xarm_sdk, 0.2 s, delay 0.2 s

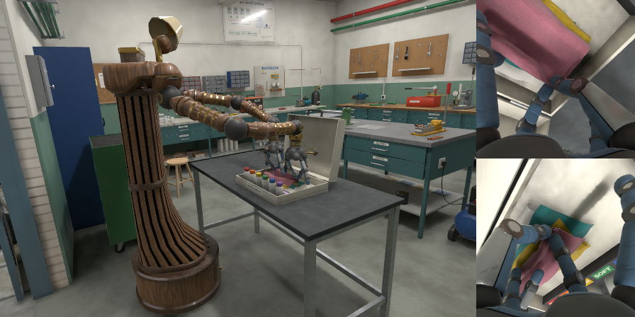R 750 -343 60, 0 0 -100, -98 -22 0, 0, tips 0 -23 177, 115 0 177, 0 -3 177, -116 0 177. L 681 -145 61, 0 0 -100, -99 -15 0, 0, tips 0 0 177, 126 0 173, 0 -18 176, -116 0 177. Base. Camera 202 -1811 590, 14 96 -26, 99 -16 -5
right.set_servo_cartesian([749.9, -343.1, 60.1, 179.9, 0.1, -77.4])
right.set_gripper_position(0)
right.move_thumb(0.0, -22.8, 177.4)
right.move_index(115.3, -0.1, 177.0)
right.move_middle(0.2, -3.3, 176.6)
right.move_ring(-115.7, -0.3, 176.7)
left.set_servo_cartesian([681.4, -145.1, 61.0, -179.7, 0.1, -81.2])
left.set_gripper_position(0)
left.move_thumb(0.0, 0.4, 176.8)
left.move_index(126.3, 0.1, 172.9)
left.move_middle(0.1, -18.3, 175.6)
left.move_ring(-115.8, 0.0, 177.4)
base.move(0.0, 0.0, 0.0)

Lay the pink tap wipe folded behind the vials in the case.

right.set_servo_cartesian([752.1, -341.5, 59.9, 179.9, 0.1, -77.4])
right.move_thumb(0.0, -14.8, 172.4)
right.move_index(127.3, -0.2, 171.0)
right.move_middle(0.2, -6.3, 170.6)
right.move_ring(-127.7, -0.3, 170.8)
left.set_servo_cartesian([683.9, -143.5, 61.0, -179.8, 0.0, -81.2])
left.move_thumb(0.0, 0.4, 172.8)
left.move_index(136.3, 0.1, 165.8)
left.move_middle(0.1, -8.3, 169.6)
left.move_ring(-127.8, 0.0, 171.4)
base.move(0.0, -0.1, 0.0)
